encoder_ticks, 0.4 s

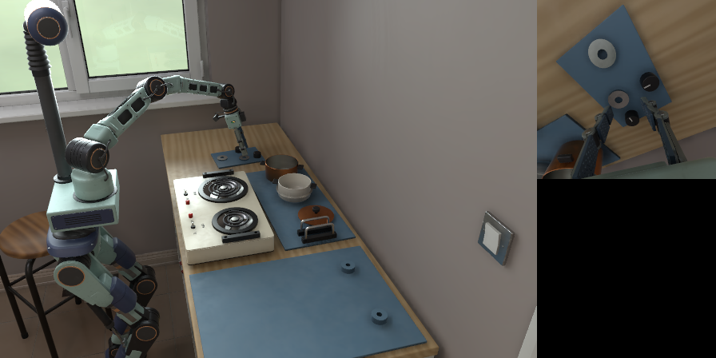R joints -47 64 -28 50 15 59 43, 646 380 56, 27 -6 -96, 23 97 0, 61. Torso joints 353. Base. Camera 268 -1572 1009, 21 84 -49, 97 -25 0
1508,2773,1733,2617,2215,2718,2541,61,353,0,0,2048

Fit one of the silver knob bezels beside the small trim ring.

1553,2746,1785,2635,2215,2721,2387,61,353,0,0,2048
